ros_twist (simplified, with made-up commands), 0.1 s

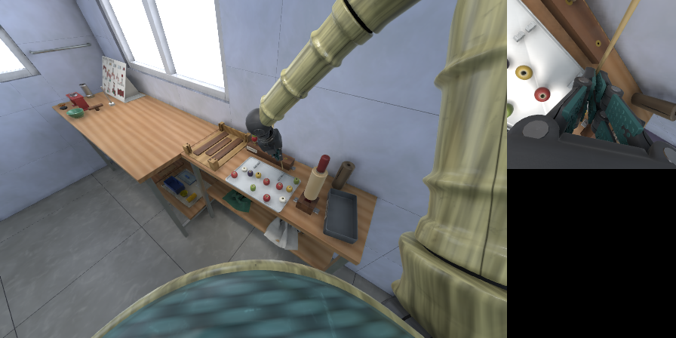R 677 -172 157, 28 -43 -86, -20 -90 38, 3. Head -6 46. Camera 130 -8 642, 69 -7 -72, -10 -99 0

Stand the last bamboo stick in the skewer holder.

twist: {linear: {x: 0.078, y: -0.065, z: -0.010}, angular: {x: 0.10, y: -0.57, z: -0.38}}
gripper: {position: 0.000}
head: {pan: 0.00, tilt: 0.00}
